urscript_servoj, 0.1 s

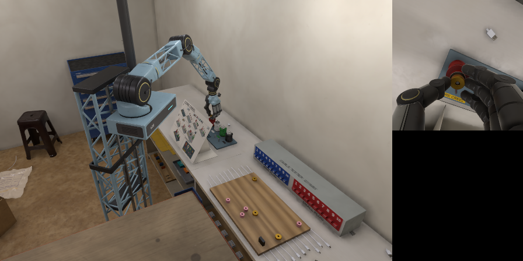R joints -86 76 -12 67 19 40 91, 207 796 109, 0 -1 -100, 92 -39 0, 24, tips 0 -25 175, 30 16 177, 0 23 179, -30 18 177. Torso joints 796. Base. Camera 758 -1016 1156, -30 79 -53, 94 34 -2
servoj([-1.5024, 1.3219, -0.2092, 1.1681, 0.3276, 0.6909, 1.5927])
rq_move(214)
set_thumb([0.000, -0.025, 0.175])
set_index([0.030, 0.016, 0.177])
set_middle([0.000, 0.023, 0.179])
set_ring([-0.030, 0.018, 0.177])
set_torso([0.796])
set_base([0.000, 0.000, 0.0000])

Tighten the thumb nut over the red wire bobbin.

servoj([-1.5445, 1.3327, -0.2922, 1.1705, 0.4571, 0.7068, 1.9506])
rq_move(239)
set_thumb([0.000, -0.017, 0.173])
set_middle([0.000, 0.015, 0.177])
set_base([0.000, 0.000, -0.0006])
